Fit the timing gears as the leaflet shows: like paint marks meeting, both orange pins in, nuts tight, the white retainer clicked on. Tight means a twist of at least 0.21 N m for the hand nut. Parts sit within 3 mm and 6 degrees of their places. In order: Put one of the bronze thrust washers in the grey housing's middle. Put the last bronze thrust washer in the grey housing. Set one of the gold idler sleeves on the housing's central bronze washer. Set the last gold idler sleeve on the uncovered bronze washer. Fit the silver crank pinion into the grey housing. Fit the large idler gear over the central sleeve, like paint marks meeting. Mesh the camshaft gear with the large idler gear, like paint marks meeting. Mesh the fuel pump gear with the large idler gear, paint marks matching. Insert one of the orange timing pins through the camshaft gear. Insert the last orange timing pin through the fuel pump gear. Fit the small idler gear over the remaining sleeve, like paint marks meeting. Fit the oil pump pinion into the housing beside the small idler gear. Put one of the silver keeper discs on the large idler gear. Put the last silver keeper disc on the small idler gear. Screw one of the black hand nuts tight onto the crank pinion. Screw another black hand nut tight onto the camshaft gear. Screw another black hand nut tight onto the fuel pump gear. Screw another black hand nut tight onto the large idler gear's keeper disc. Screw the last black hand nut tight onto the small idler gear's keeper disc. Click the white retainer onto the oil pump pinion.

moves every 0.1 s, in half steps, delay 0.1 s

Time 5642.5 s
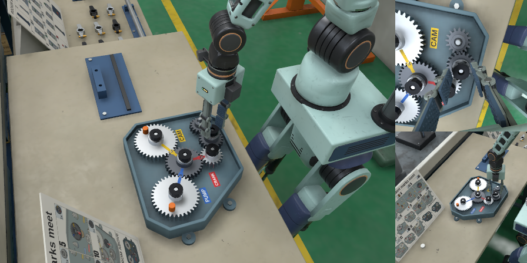C549 R524679410500600500572500570037e570534417

hold
hold
hold
hold
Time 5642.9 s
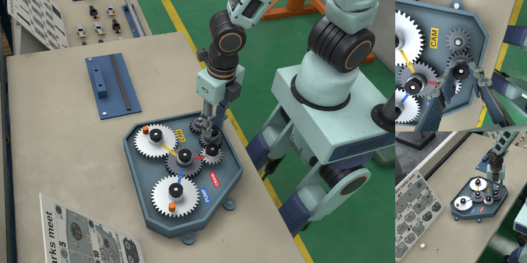C549 R524679410500600500572500570031e570534417

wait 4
R500500500500500500515
R500500500500500500509
hold
hold
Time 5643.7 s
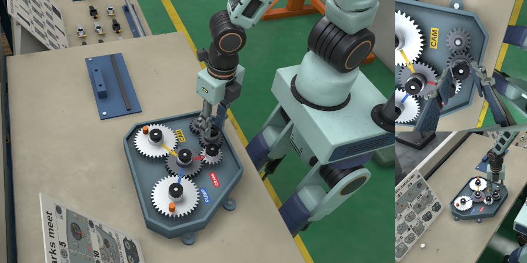C549 R524679410500600500572500570041e570534417

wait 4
R500500500500500500478
hold
hold
hold
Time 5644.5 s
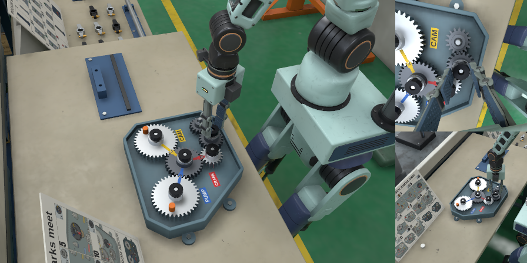C549 R524679410500600500572500570032e570534417

hold
hold
hold
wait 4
R500500500500500500515
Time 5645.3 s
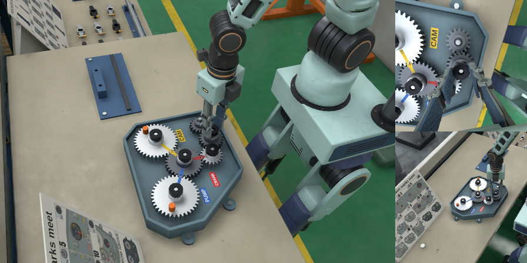C549 R524679410500600500572500570031e570534417

R500500500500500500509
hold
hold
hold
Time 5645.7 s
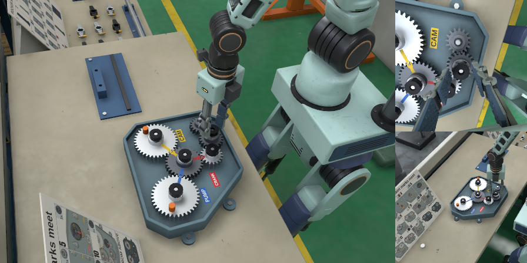C549 R524679410500600500572500570040e570534417

hold
hold
hold
R500500500500500500478
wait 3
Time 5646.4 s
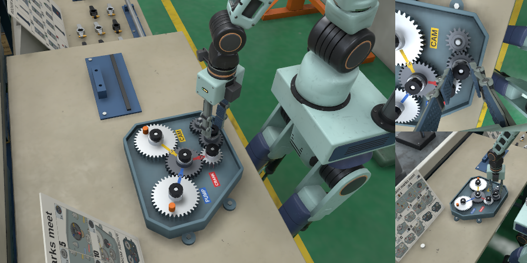C549 R524679410500600500572500570032e570534417

hold
hold
hold
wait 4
R500500500500500500515
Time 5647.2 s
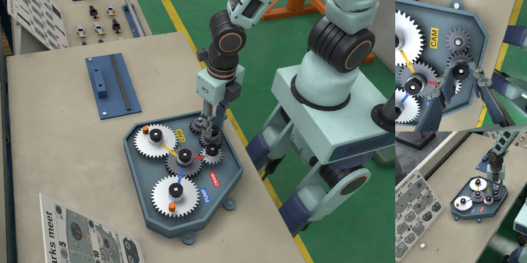C549 R524679410500600500572500570031e570534417

R500500500500500500509
hold
hold
hold
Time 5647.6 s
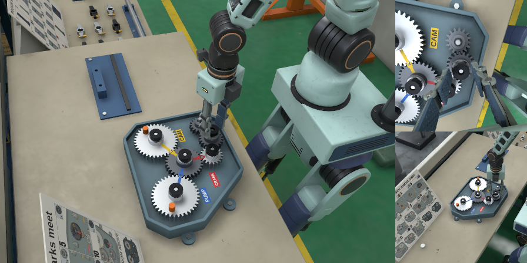C549 R524679410500600500572500570041e570534417

hold
hold
hold
R500500500500500500478
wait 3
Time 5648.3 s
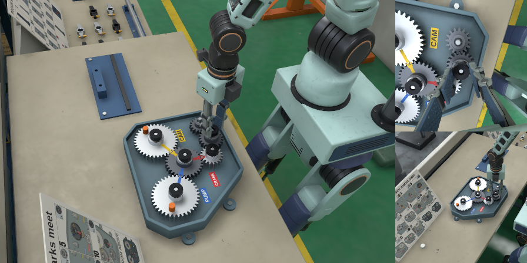C549 R524679410500600500572500570032e570534417

hold
hold
hold
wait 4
R500500500500500500514
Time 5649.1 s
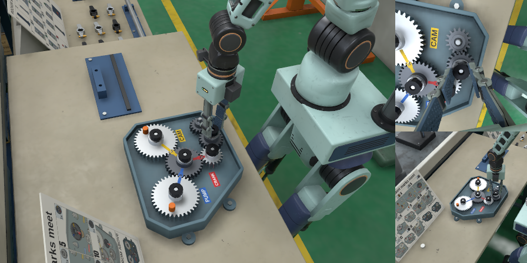C549 R524679410500600500572500570031e570534417

R500500500500500500509
hold
hold
hold
